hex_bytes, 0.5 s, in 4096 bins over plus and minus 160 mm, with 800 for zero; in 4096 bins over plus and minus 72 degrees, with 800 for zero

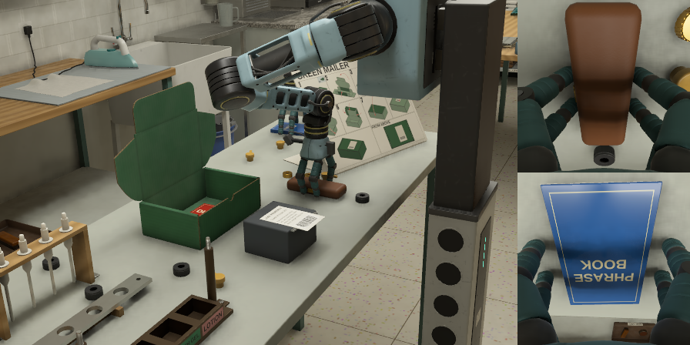R 90 645 2084, 0 100 0, -44 0 -90, 112, tips 19 -64 131, 19 64 131, -19 64 131, -19 -64 131. L 122 644 1560, 0 100 0, 54 0 84, 49, tips 19 32 130, 19 -33 131, -19 -33 131, -19 32 131. Base. Camera 662, -1 36 93, 100 4 0

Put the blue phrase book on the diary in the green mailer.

8008008008008008003C78008B580080074980580073E8018008B17FF7FE7F97F8800800800B1E800800800800800800800800800800800800800800800
